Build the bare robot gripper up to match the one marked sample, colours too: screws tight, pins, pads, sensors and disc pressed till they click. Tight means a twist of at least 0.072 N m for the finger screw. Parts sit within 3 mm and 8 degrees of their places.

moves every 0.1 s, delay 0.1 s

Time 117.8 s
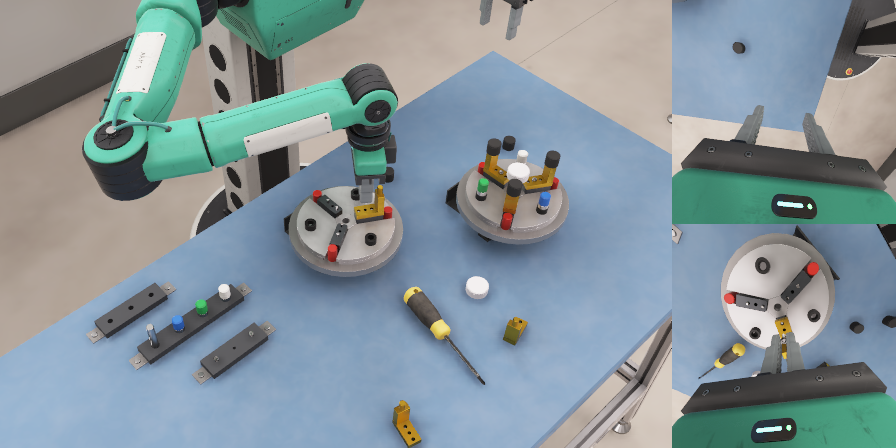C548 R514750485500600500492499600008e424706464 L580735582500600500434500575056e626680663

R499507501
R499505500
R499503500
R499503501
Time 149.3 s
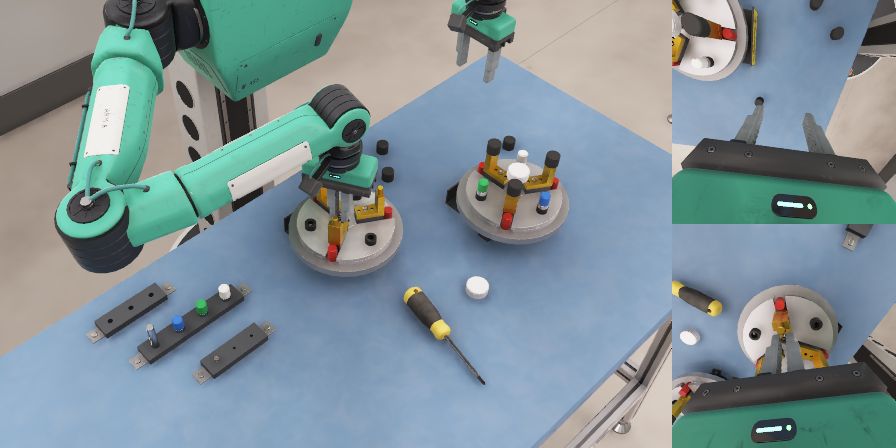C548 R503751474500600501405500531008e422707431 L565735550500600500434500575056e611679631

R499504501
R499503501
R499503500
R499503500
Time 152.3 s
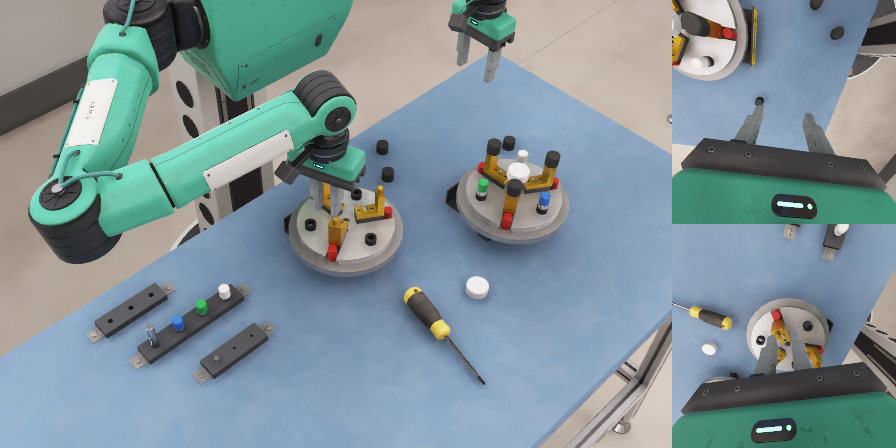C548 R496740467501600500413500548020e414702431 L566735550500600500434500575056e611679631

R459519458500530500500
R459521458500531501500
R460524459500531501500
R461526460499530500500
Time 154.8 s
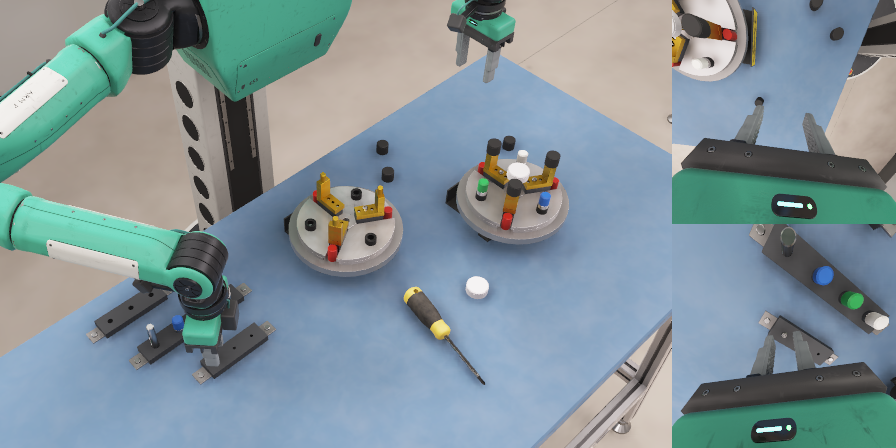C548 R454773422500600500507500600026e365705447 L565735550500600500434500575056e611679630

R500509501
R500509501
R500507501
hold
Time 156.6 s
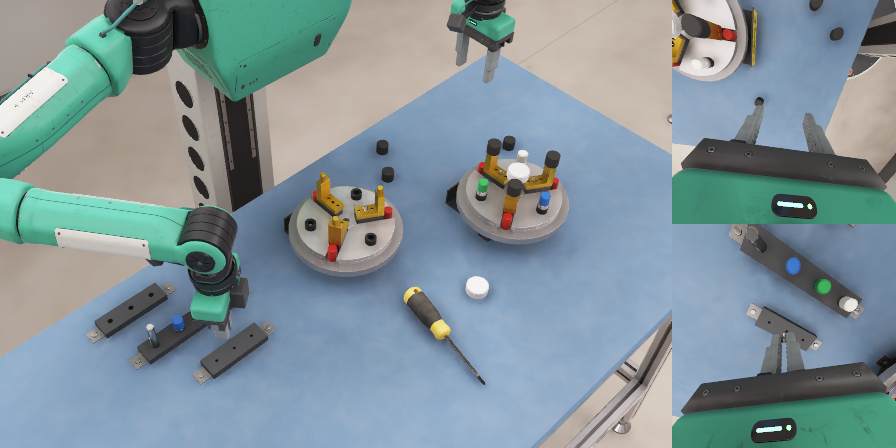C548 R461763433500600500518500598008e371705444 L565734550500600500434500575056e611679630

R533479549501516500500e535500482
R534480550501516500500
R534479549500516499500
R533478549500516499500
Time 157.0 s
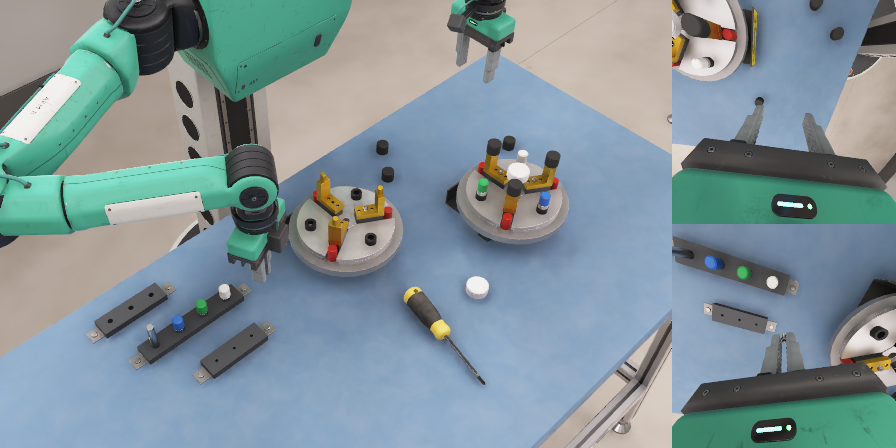C548 R474755451500600500538500592008e382705438 L565735550500600500434500575056e611679630

R532476549501516500500
R532476549501516500500e562493488
R532478548501515500500e561489491
R529484545501514500500
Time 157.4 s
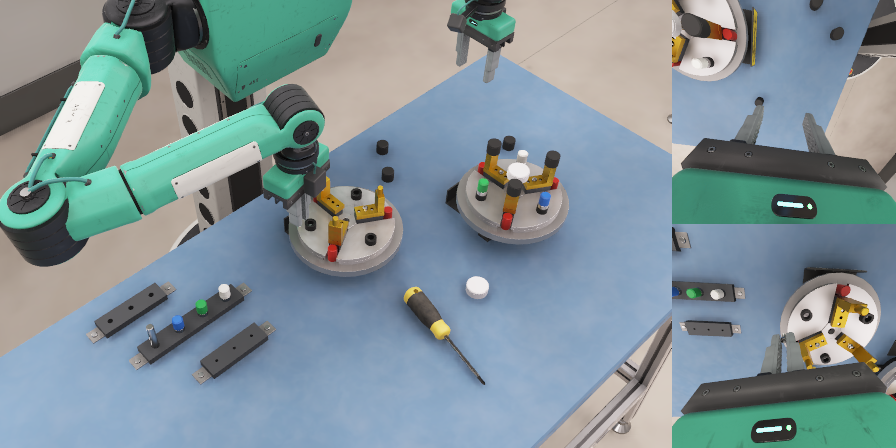C548 R489746472500600500559500581008e406704432 L565735550500600500434500575056e611679630

R525492538500513500500
R516507525500509499500
R507518512
R501519504501501500500
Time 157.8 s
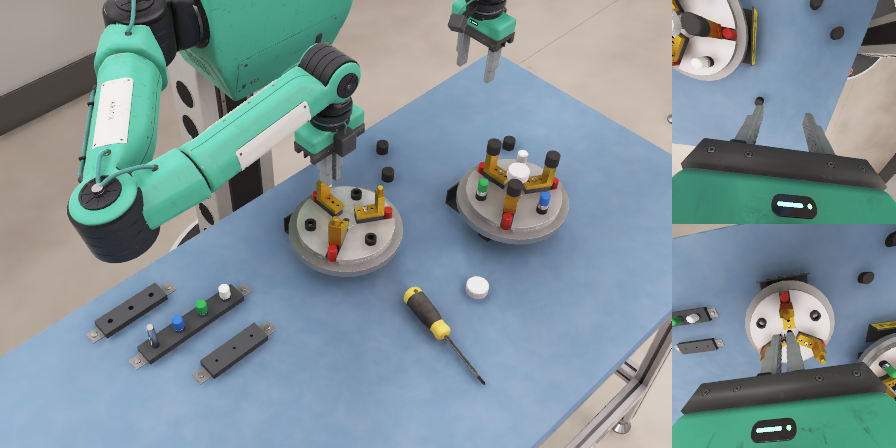C548 R500743488499600500573501568008e428702431 L566735550500600500434500575056e611679630

R499512501
R499506501
hold
hold
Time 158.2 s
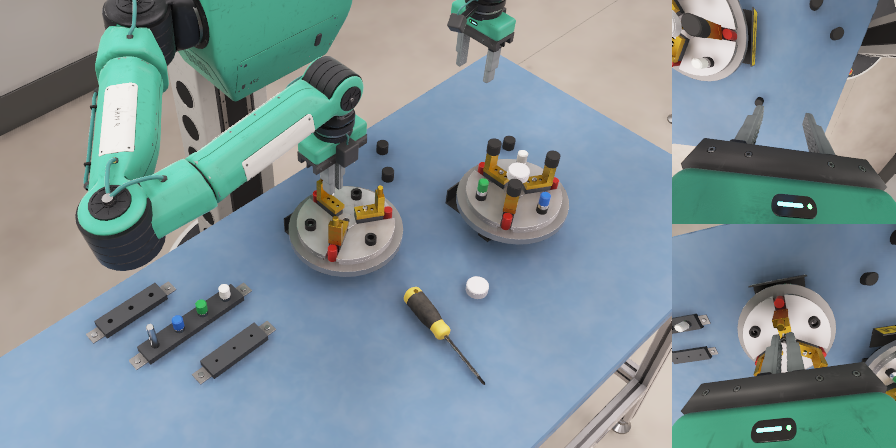C548 R500749489499600501574500568008e429706431 L565735550500600500434500575056e611679631

hold
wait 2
R498499500
R498500499
hold
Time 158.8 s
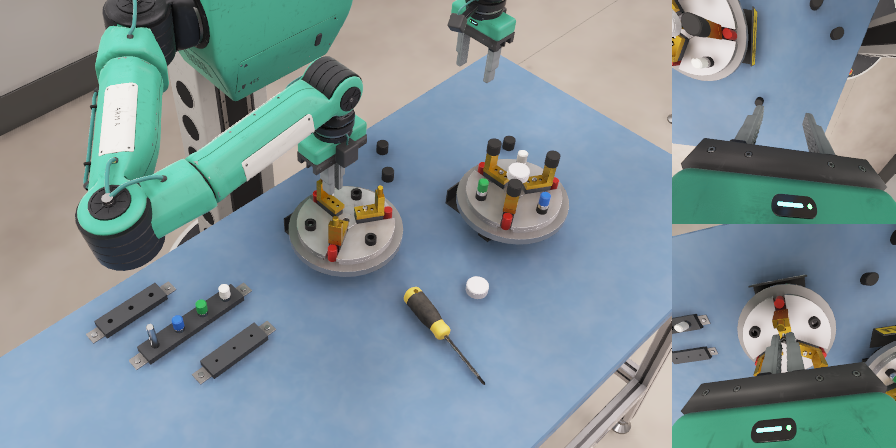C548 R500749489499600501573500568008e428706431 L566735550500600500434500575056e611679631

hold
R499499501
hold
R499501501
R499505502
R499508502
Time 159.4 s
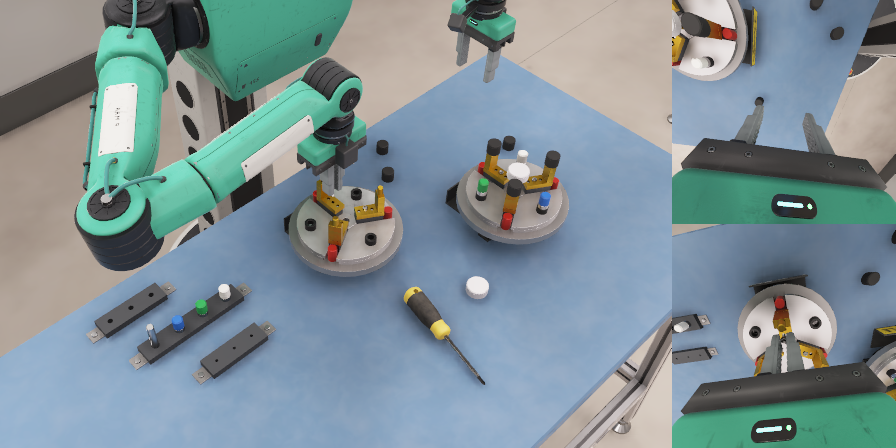C548 R500750489499600501573500568008e428706431 L565735550500600500434500575056e611679631

R499508501
R499506501
R499504501
R499503500
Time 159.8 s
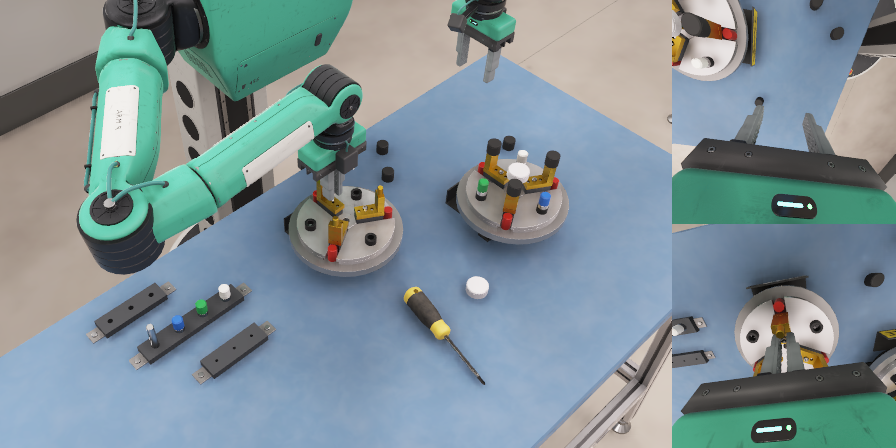C548 R500753489499600501573500568008e428708431 L565735550500600500434500575056e611679631

R499502500
R499502500
hold
hold
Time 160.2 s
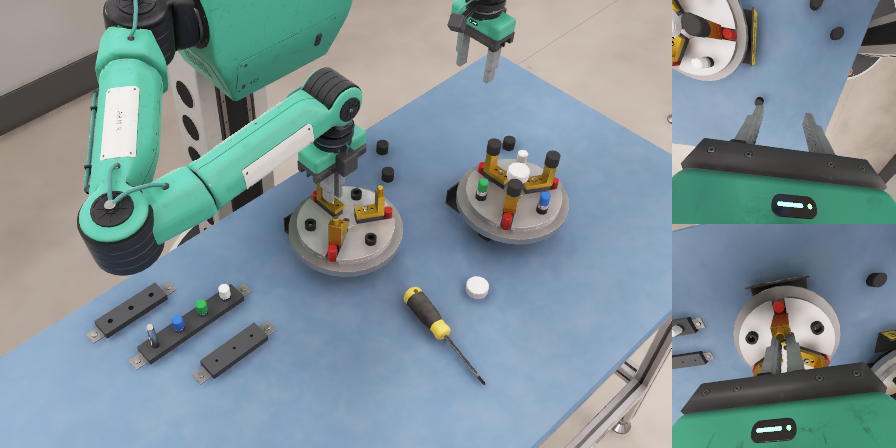C548 R500754489499600501573500568008e428709431 L565735550500600500434500575056e611679631

R499499501
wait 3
R499501500
R499503500
R499504501
R499504501
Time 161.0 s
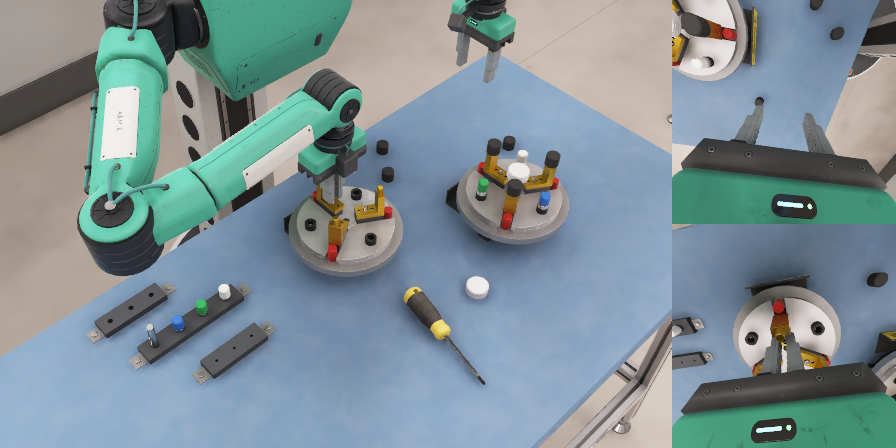C548 R500755489499600501573500568008e428709431 L565735550500600500434500575056e611679631

R499504501
R499503500
R499502501
hold
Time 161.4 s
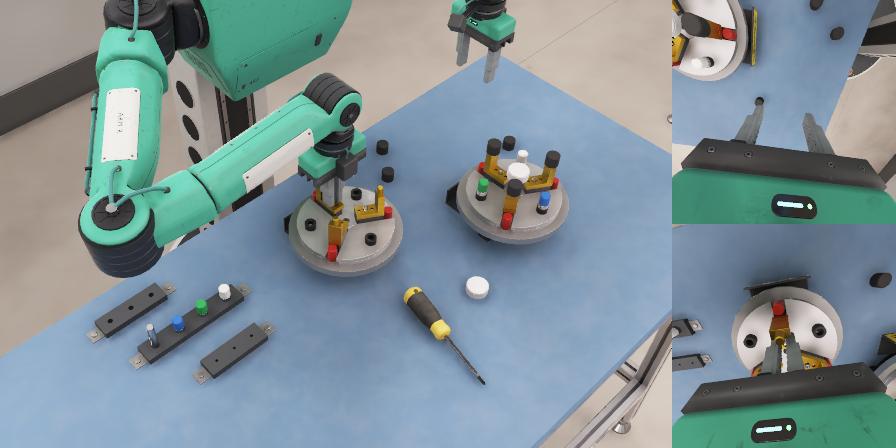C548 R500757489499600501573500568008e428710431 L565735550500600500434500575056e611679631

hold
R499500501
R499499501500500500512
hold
hold
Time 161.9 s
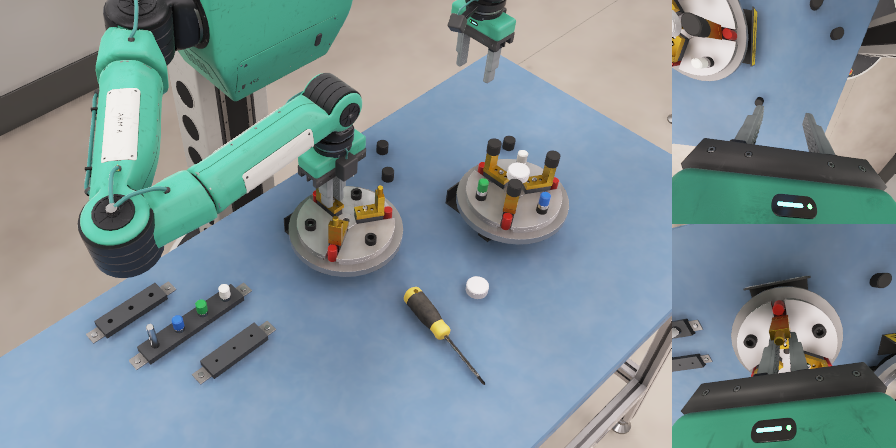C548 R500757489499600501573500568020e428710431 L566735550500600500434500575056e611679631

R499499500
R499498500
R499492500
R499484500
R500470500500498500500
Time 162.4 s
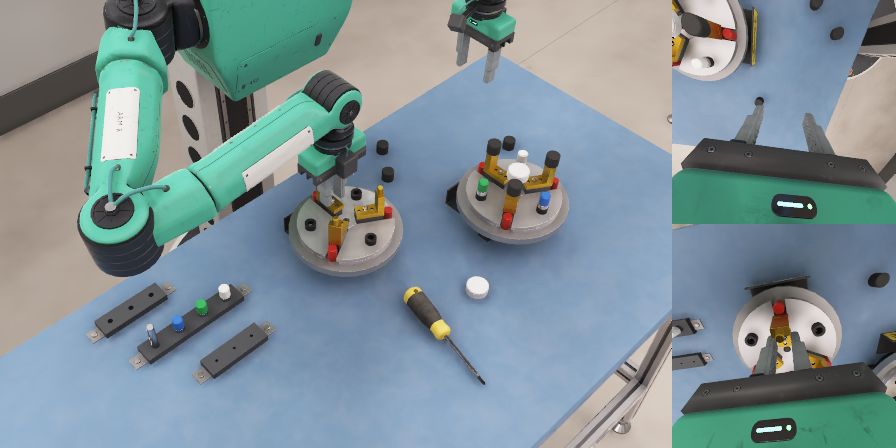C548 R500753489499600501574500568020e428708431 L565735550500600500434500575056e611679631

R502461498500494500500
R509465490500481500500
R515476481500466500500
R519489476500458500500e504495500
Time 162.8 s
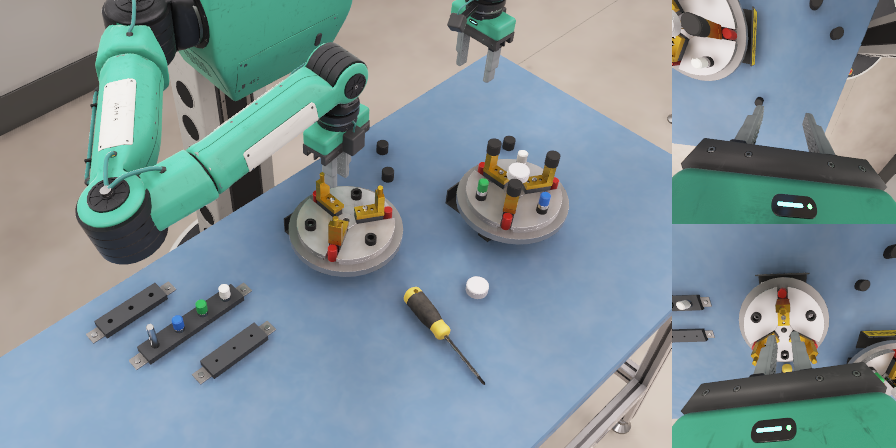C548 R504739485499600501551500586020e430701431 L565735550500600500434500575056e611679631

R521500475500456500536e504500500
R522507475500455500500
R521511476500454499500
R521514475500454499500
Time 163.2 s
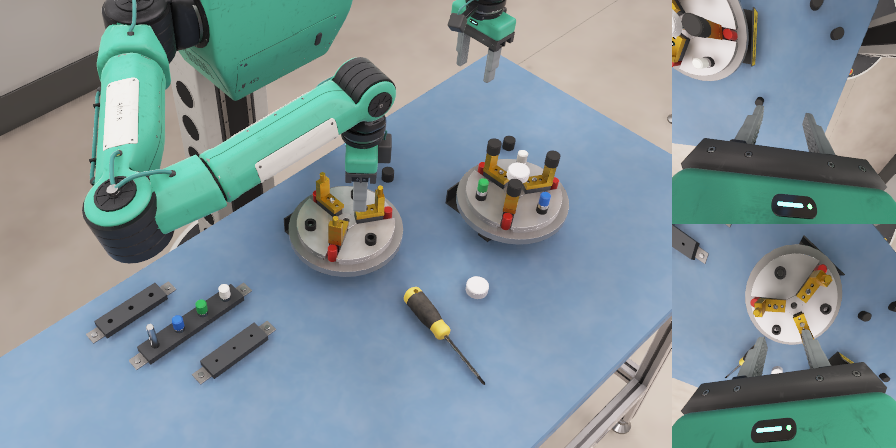C548 R514742474499600501486499599056e433703431 L566735550500600500434500575056e611679631

R521514475499455499500
R521516475499455499500
R521518476500455499500
R521521476500455500500
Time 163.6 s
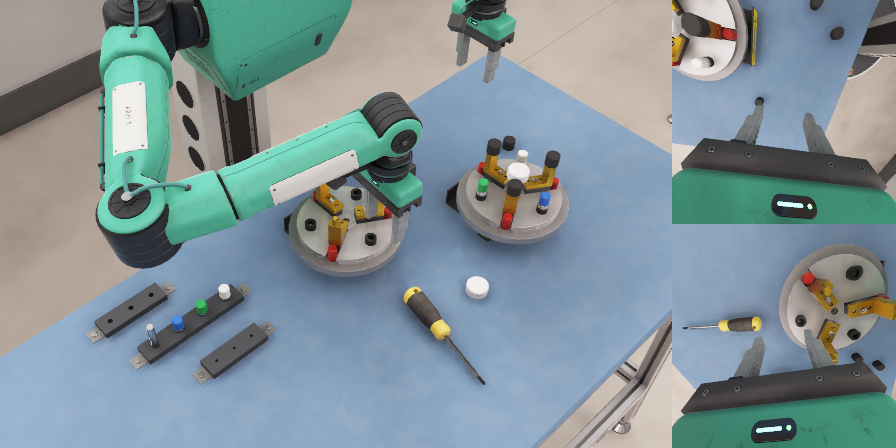C548 R522748464500600501433499574056e435705432 L565735550500600500434500575056e611679631

R521523475499455500500
R521524475500454499500
R521524475500454499500
R520522477499457499500
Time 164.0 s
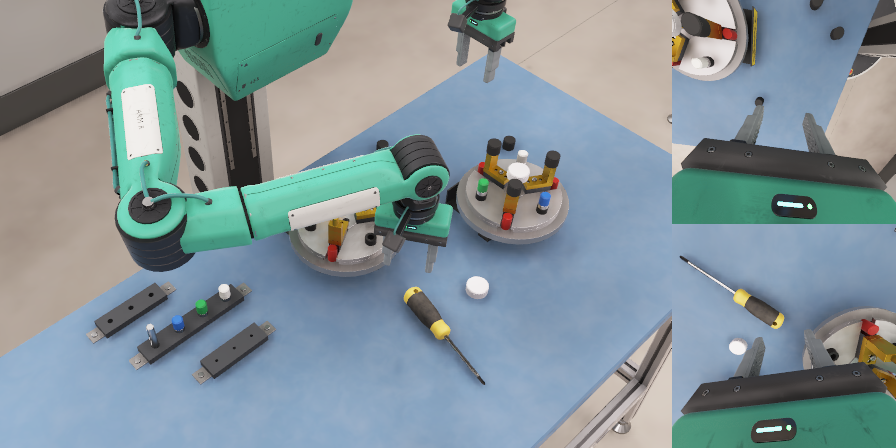C548 R533760451500600501400500506056e442710433 L566735550500600500434500575056e611679631

R519519478499460499500
R515515482500466500500
R512511486500473500500
R508507491499481499500
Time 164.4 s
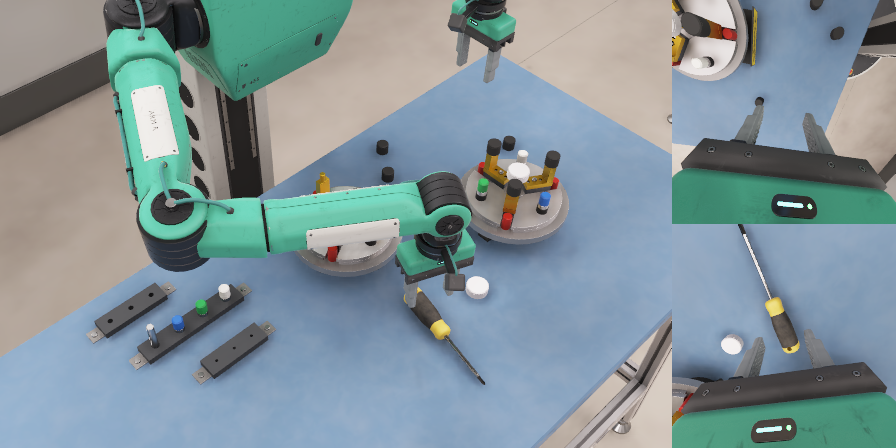C548 R541767443499600501410500456056e448711435 L566735550500600500434500575056e611679631

R504504494499489499500
R501501498500495500500
hold
hold
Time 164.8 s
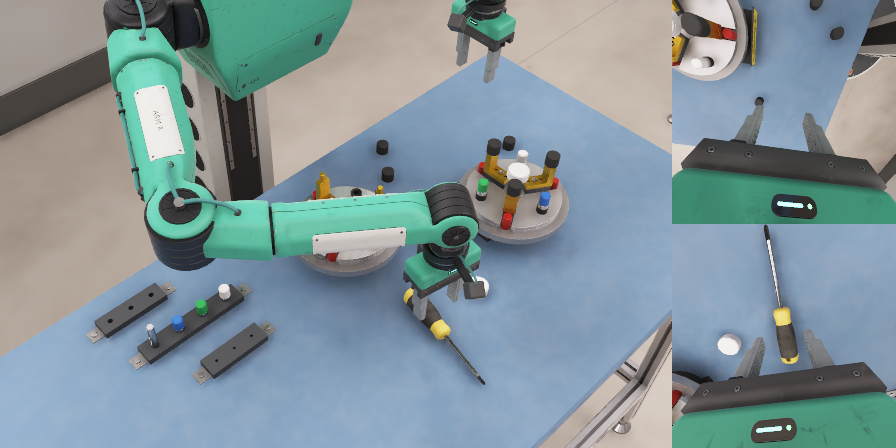C548 R542768442500600501416500446056e449711435 L566735550500600500434500575056e611679631

R499499500
R499500500
R498505499
R498512499
R499521499
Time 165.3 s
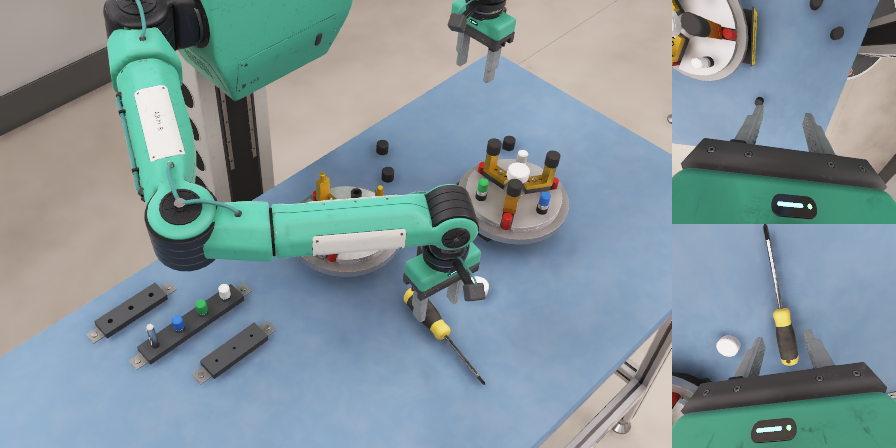C548 R542771441500600500416500447056e449713436 L566735550500600500434500575056e611679631

R499525500
R499521500
R499513500
hold
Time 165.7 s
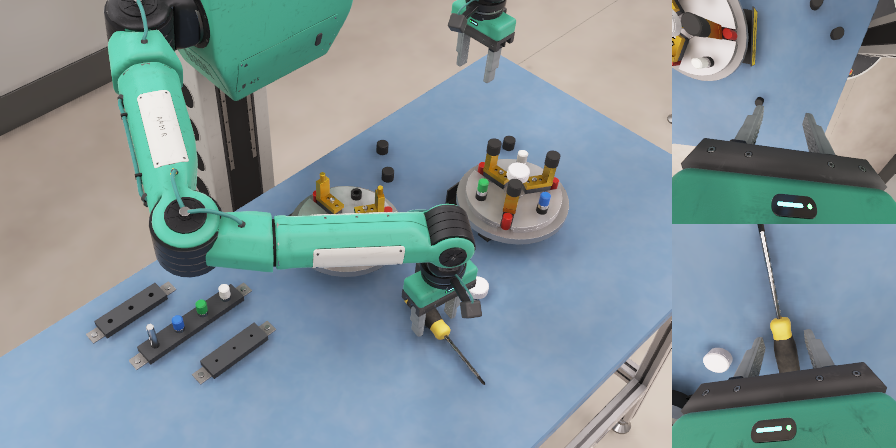C548 R542780441500600501415500447056e449717437 L566735550500600500434500575056e611679631

hold
R499499500500500499460
R499500500500500500460
R499499501500500500460
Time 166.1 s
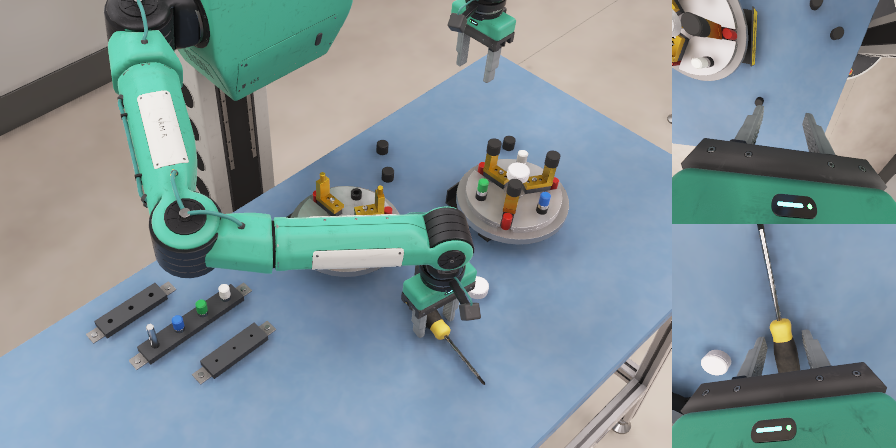C548 R542780441500600501415500447031e449717437 L565735550500600500434500575056e611679631

R499499501500500500469
hold
hold
R499492500 L498494496499500501500
R499484502500501499500 L497487491497500504500
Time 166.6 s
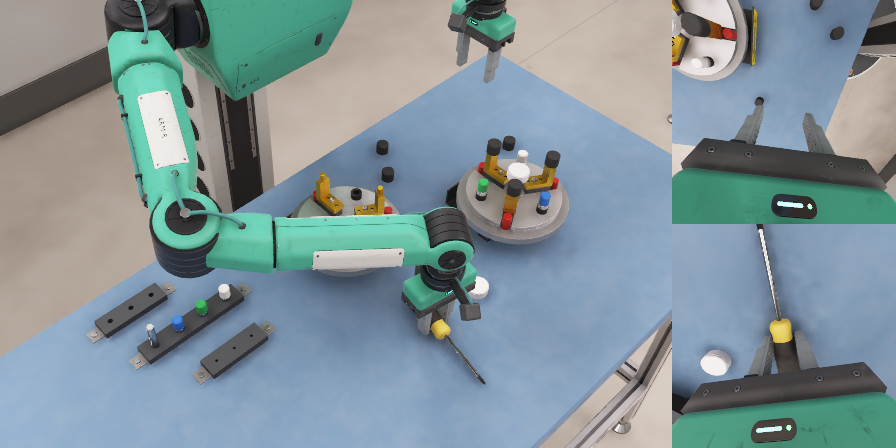C548 R542779441500600501415500447031e449717436 L565734549499600500434500575056e611679630

R499472508502506497500 L495476483493500507500
R498462517504512495500 L493465476491500510500
R498454528508520493500 L491454468488500513500
R498452538513527491500 L491448463486500515500
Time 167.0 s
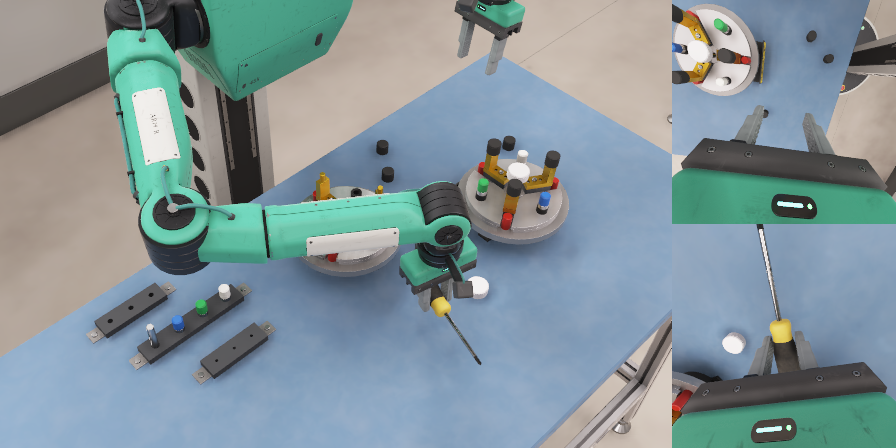C548 R542764448507600506408509463031e445712435 L563720539485598487434500575056e611677629

R498452543517531490500 L491445461486500516500e500493489
R498453545519532491500e484497496 L491445462487500515500e500491486
R498452545520532493500 L491447465487500514500e500493484
R498449545522531494500 L492451468488500513500e501495484
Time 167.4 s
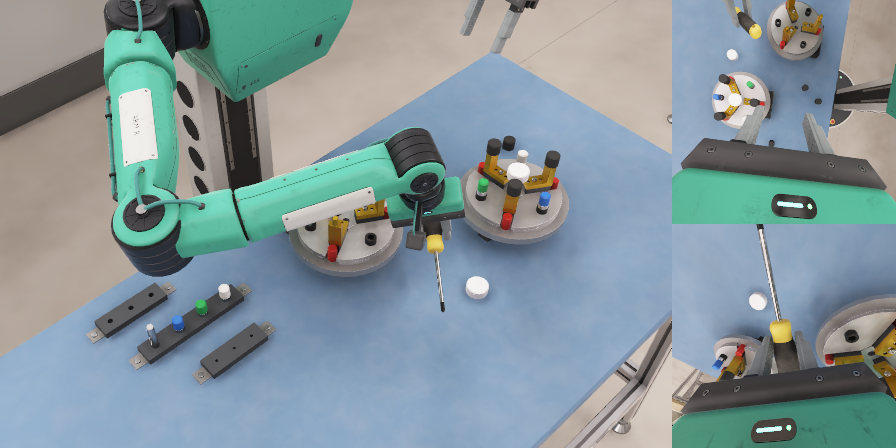C548 R541744467527593523404524514031e438711433 L560696522464588468434500575056e611673624

R498449545523529495500 L494461473489500512500e501498485
R499450544524527497500 L495471478491500510500
R499455539523523498500 L496482485494500507500
R498461535521520499500 L495490489496500504500
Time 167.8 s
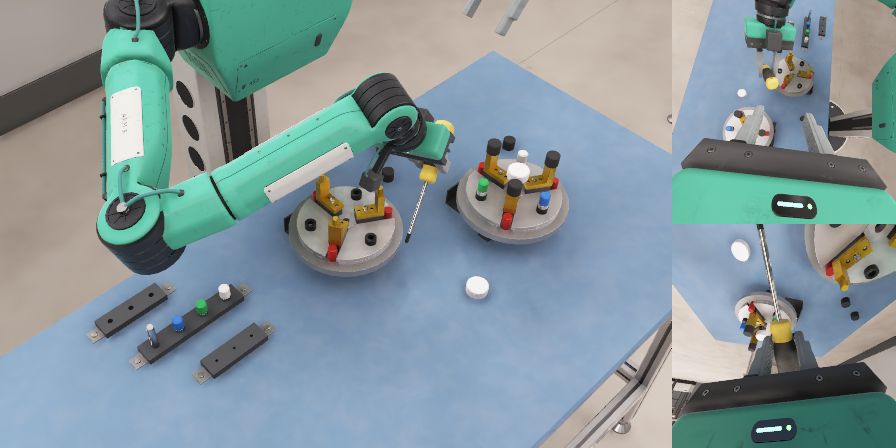C548 R541723485544581539420516558031e435709432 L558683512451577458434500576056e611673619

R498469528518516499500 L492503490
R498476522514512500500 L488514490
R498484515510508500500 L485520488
R499490510506505500500 L485520488
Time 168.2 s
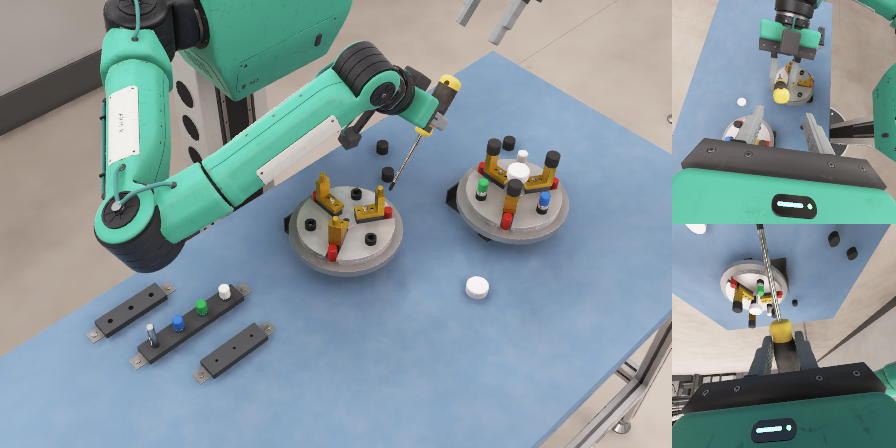C548 R540713494552573545432503573031e435708432 L554686508450575457434500575056e612673616

R499495505503502500500 L488516491
L492510495
L496504498
hold
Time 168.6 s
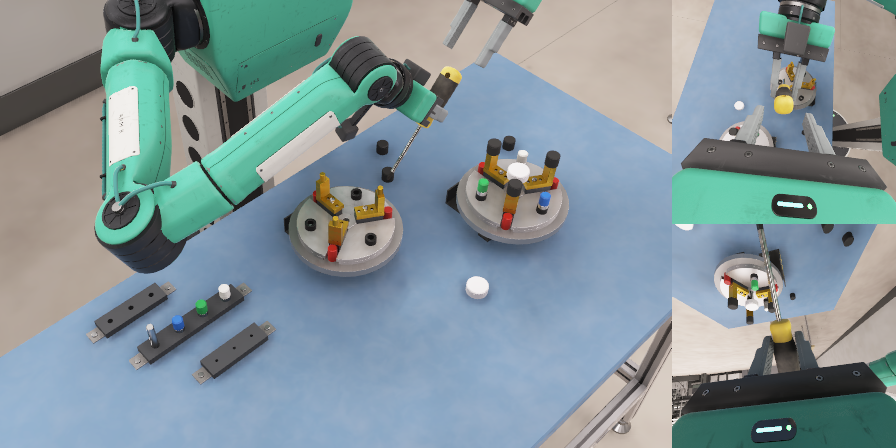C548 R541711496553571547434500575031e435708432 L550693505450575457434500575056e612675612

hold
hold
R499499500
L498499501
L498500500
L498499500
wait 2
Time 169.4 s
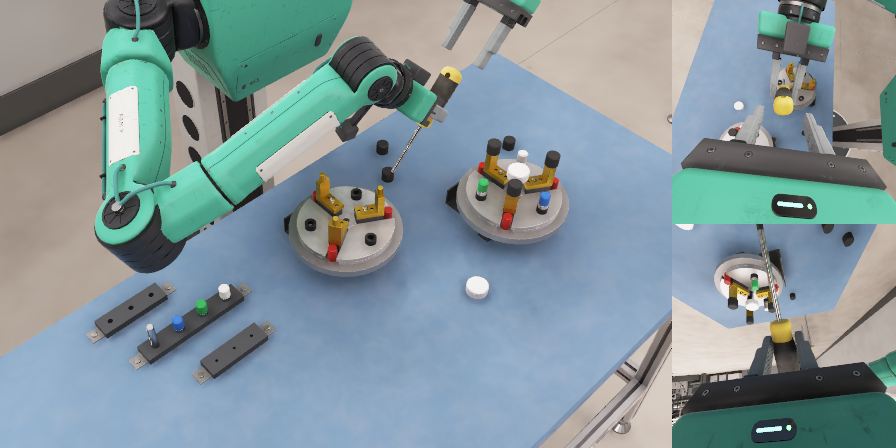C548 R541711496553571547434500575031e435708432 L550693504450575457434500575056e612675611

hold
L496505498
L492510495e500500494
L489515492
L487517490
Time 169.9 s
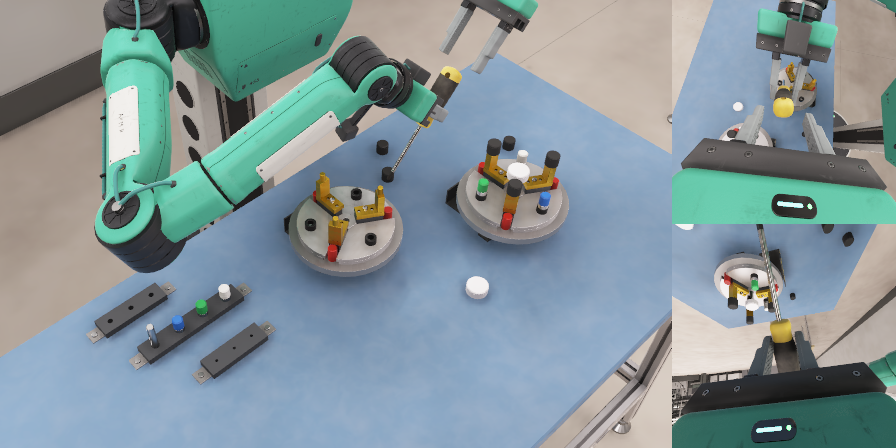C548 R541711496553571547434500575031e435708432 L548696503450575457434500575056e612675609

L487519489
L488518490499499501500
L490513493
L493509496500500500500
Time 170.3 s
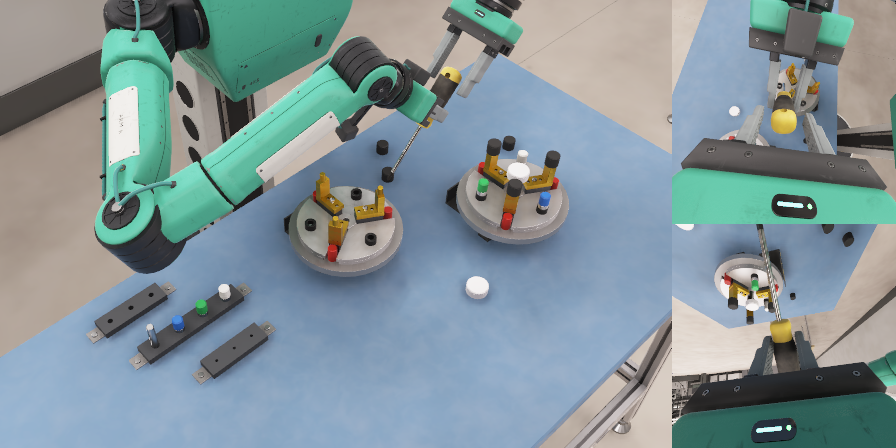C548 R541711496553571547434500575031e435708432 L543704498450575456434500575056e612677604

L495504498
hold
hold
L500499501500500500460
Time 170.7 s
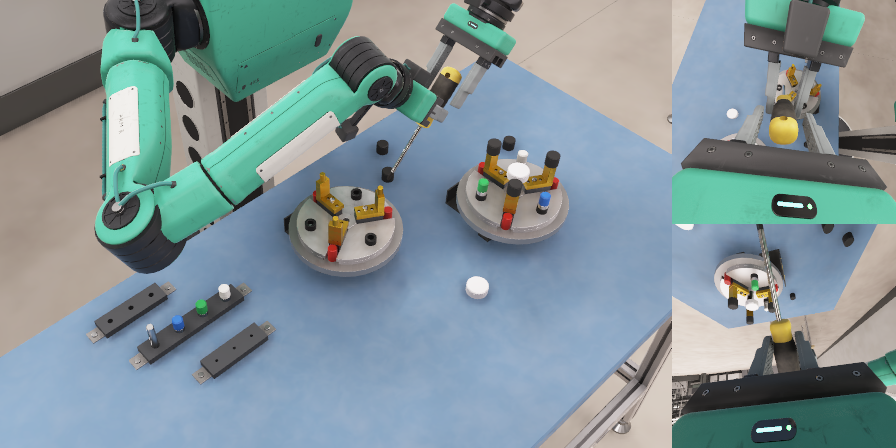C548 R541711496553571547434500575031e435708432 L542706497450575456434500575056e612677603

L500499501500500500460
L499499501500500500460
L498499501500500500467
hold
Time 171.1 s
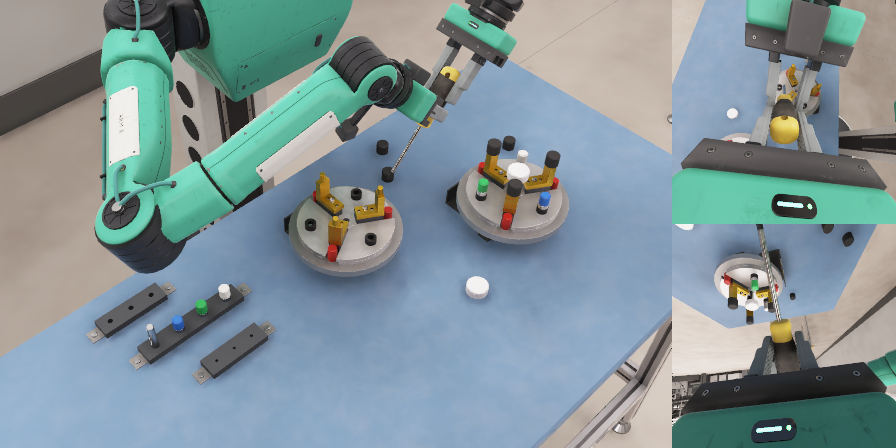C548 R540711496553571547434500575031e435708432 L542706497450575456434499575033e612677603

hold
R499499501500501500525 L499499501
hold
R499499501500500500500
hold
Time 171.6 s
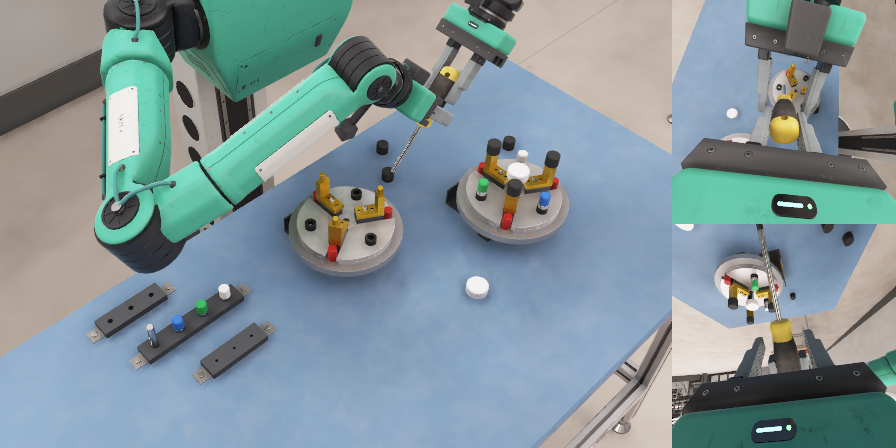C548 R540711496553571546434500575056e435708432 L542706497450575457434499575033e612677603

R497497499
R494493496
R489486492
R484479487
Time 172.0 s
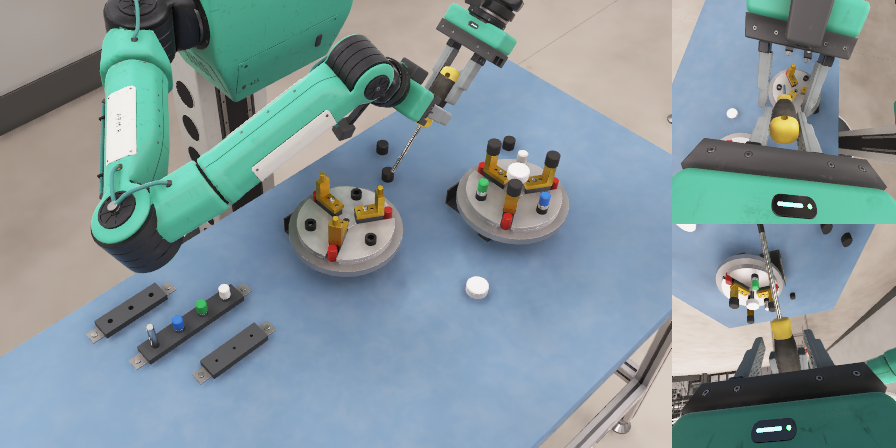C548 R539709495553571547434500575056e434708432 L542706497450575457434499575033e612677603

R482477487
R485481489
R491490490499500501500 L498499500501498500500
R496499487498500502500 L496499499505494501500
